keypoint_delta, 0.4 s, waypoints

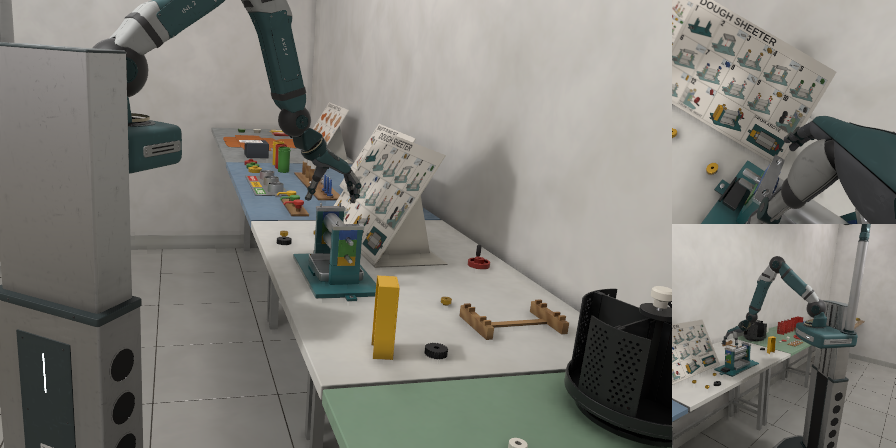R 11 355 1571, -5 97 24, 97 -1 23, 96, tips 15 -12 123, 21 105 124, 4 101 126. Base. Camera 1389, 2 26 96, 100 -6 0

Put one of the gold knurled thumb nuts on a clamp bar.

R501489512511502496488502498t500513501i500492501m500495500
